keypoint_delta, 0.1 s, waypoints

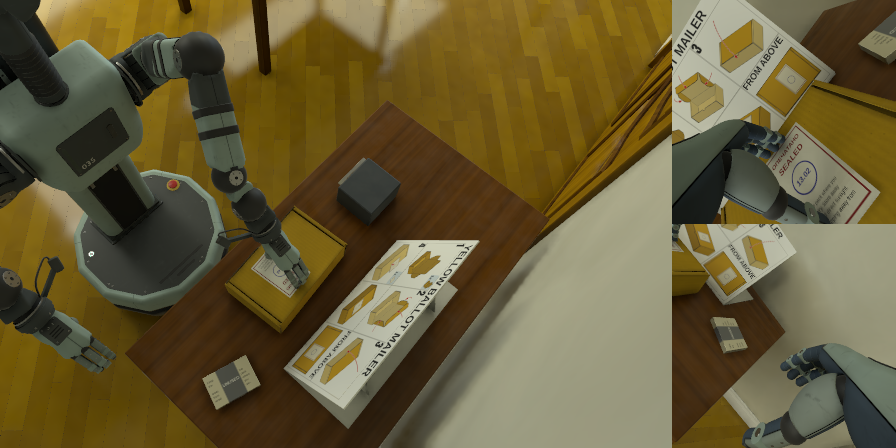R -384 979 159, 12 99 -8, 80 -14 -58, 69, tips 13 -1 105, 18 80 105, 3 80 105, -10 80 102. L -45 1098 353, 3 100 -3, -73 4 69, 81, tips 13 9 104, 18 -88 105, 3 -88 106, -11 -87 103. Base. Camera 1184, 6 92 39, 100 -7 0

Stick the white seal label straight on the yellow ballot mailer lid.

R501500500495500503502500498t500501500i500500500m500500500r500501500 L498502502498499501498501501t500503499i500498500m500496499r500498500 B500500500
